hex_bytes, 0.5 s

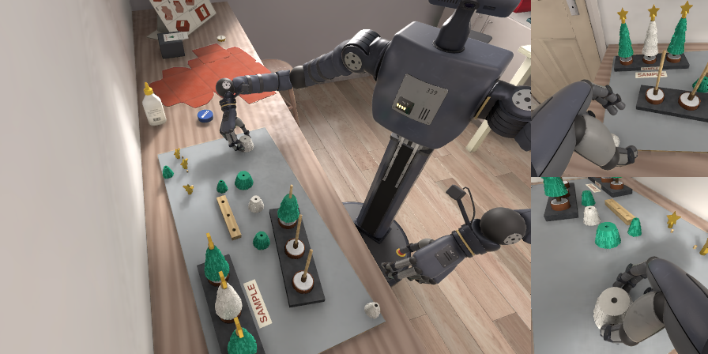R -75 846 916, 53 82 -23, -39 0 -92, 53, tips 15 9 125, 23 77 126, 6 78 126, -9 41 66, -21 39 60. L 318 684 342, -36 87 35, 73 4 68, 56, tips 15 -11 124, 24 -82 126, 7 -82 126, -10 -40 65, -21 -39 60. Base. Camera 883, 1 75 66, 100 -1 0

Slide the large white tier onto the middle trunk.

95589F7058008008007CF8008218008017F58028007F18017F47FF7F77FE80D7EC8008008008008008006B9800800800800800800800800800800800800800800800800800800
